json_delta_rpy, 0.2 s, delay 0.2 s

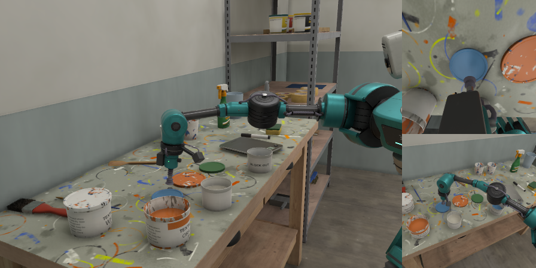R 633 -330 48, 13 -3 -99, -61 -79 -5, 40. Camera 838 602 468, -30 -91 -28, -95 32 -3

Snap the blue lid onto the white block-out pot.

{"arm": {"position": {"x": 1.5, "y": 0.8, "z": -20.2}, "rotation": {"roll": 0.6, "pitch": -0.2, "yaw": 0.0}, "grip": 0.00}}
